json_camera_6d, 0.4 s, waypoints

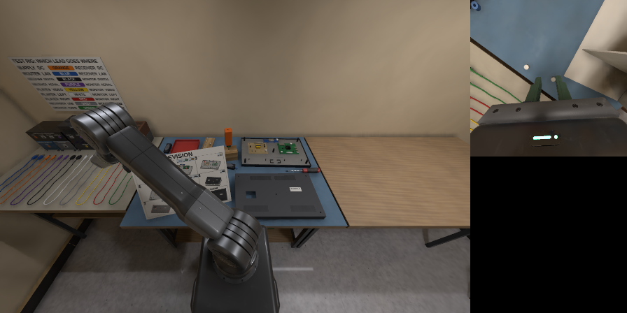R -496 97 862, 13 61 78, 69 51 -51, 29. Base. Head 0 45. Camera 757, 0 -71 -71
{"arm": {"position": [-0.496, 0.097, 0.862], "rotation": [0.708, -0.609, 0.357, 0.694, 0.505, -0.513], "gripper": 0.029}, "base": [0.000, 0.000, 0.000], "head": [0.001, 0.785]}

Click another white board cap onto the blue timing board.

{"arm": {"position": [-0.500, 0.120, 0.862], "rotation": [0.708, -0.607, 0.360, 0.694, 0.507, -0.511], "gripper": 0.029}, "base": [0.000, 0.000, 0.000], "head": [0.001, 0.785]}
